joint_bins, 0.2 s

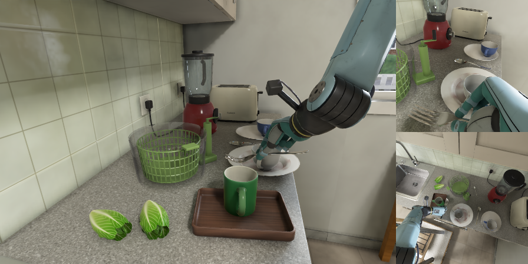R joints -53 41 50 128 73 -69 6, 298 489 119, 2 52 -85, 100 5 5, 0, tips 15 37 125, 16 55 126, 6 44 68, -10 41 60, -21 40 54. Torso joints 715. Camera -268 469 370, 90 30 -33, 31 -95 -3

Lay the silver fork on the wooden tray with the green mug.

123 114 138 140 143 125 115 0 128 128 128 128 128 128 128 128 128 128 128 128 128 128 128 128
